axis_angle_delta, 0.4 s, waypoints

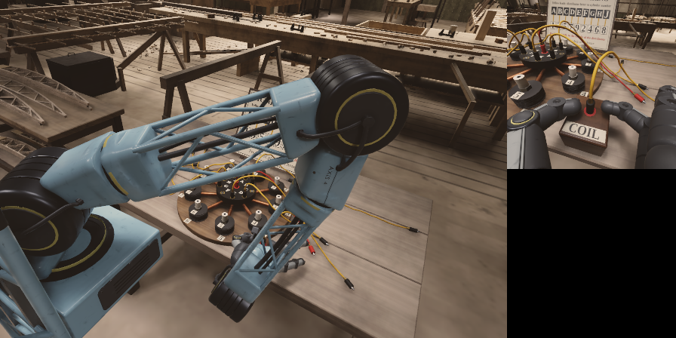R 462 -233 936, 92 15 -35, 16 -99 0, 31, tips 0 -28 157, 30 117 163, 0 26 160, -30 120 161. Base. Camera -124 -454 1621, 75 35 -56, 46 -88 6

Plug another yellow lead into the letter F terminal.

position: 0.0 0.0 -0.3; rotation: -0.16 0.99 0.00 27.7; gripper: 2.8; thumb: 0.0 0.1 0.0; index: 0.0 0.4 -0.3; middle: 0.0 0.0 0.0; ring: 0.0 0.5 -0.5
base: 0.0 0.0 0.0
